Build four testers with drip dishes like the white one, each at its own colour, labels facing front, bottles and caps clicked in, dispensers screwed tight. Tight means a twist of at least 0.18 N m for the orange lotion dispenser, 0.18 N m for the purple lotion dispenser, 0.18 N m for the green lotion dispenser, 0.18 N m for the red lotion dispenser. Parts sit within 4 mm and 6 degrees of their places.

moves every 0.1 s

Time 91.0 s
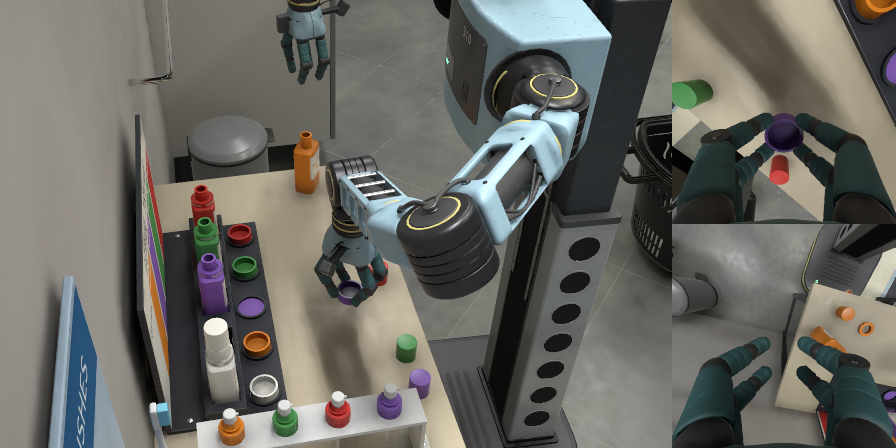C541 R482699593500600500544500410028t519478631i519522631m481522631r481478631e530644653 L501732479500600500408500540022t519519630i519481631m481482630r481518631e527649413

L466487501500445500500t500493498i500513495m500510497r500487495
L465489501500444500500m500511496r500486495
L465490501500443501500e487498509
L465492501500443501500i500513495e485498512
L465494501500443501500
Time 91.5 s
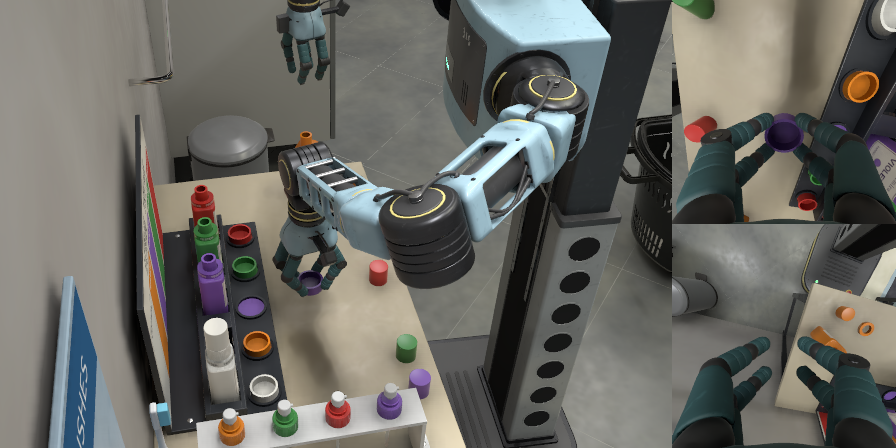C541 R482699593500600500544500410028t519478631i519522631m481522631r481478631e530644653 L486728480500600500408500461021t519519630i519482631m481482630r481518631e522649417

L465497501500444500500
L465499500500444500500
L465502500500444501500
L466506500500444501500
L470511501500448501500e485508517
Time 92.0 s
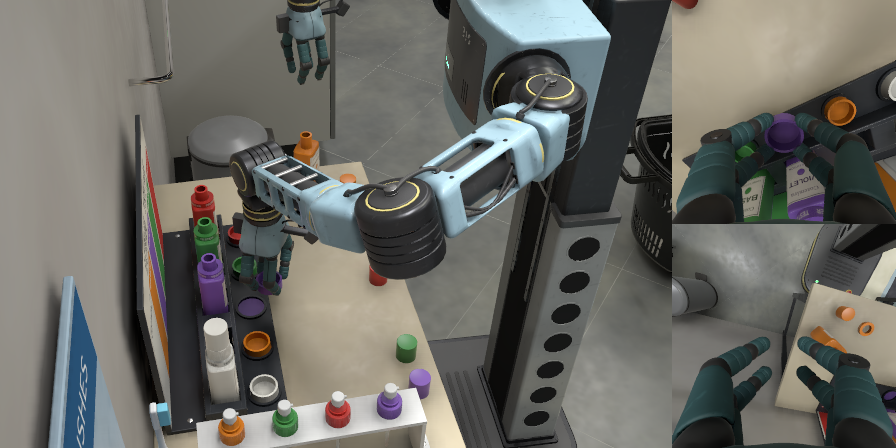C541 R482699593500600500544500410028t519478631i519522631m481522631r481478631e530644653 L469728480501600500472500404021t519519630i519482631m481482630r481518631e515651423

L474516501500456501500e486509517
L482522500500469501500e490509513
L490526499500482501500
L496521499500492501500
L500513500
